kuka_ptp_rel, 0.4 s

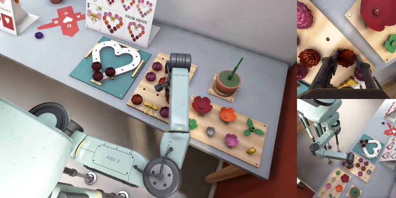R joints 91 98 -81 112 -79 95 -113, 602 -252 859, 0 0 -100, -71 -71 0, 49. Torso joints 591. Base. Camera 193 -352 1590, 43 23 -87, 46 -89 -1

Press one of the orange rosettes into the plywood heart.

PTP_REL {A1 -0.66, A2 2.28, A3 3.00, A4 -1.00, A5 3.16, A6 2.07, A7 0.52}
GRIP(42.5)
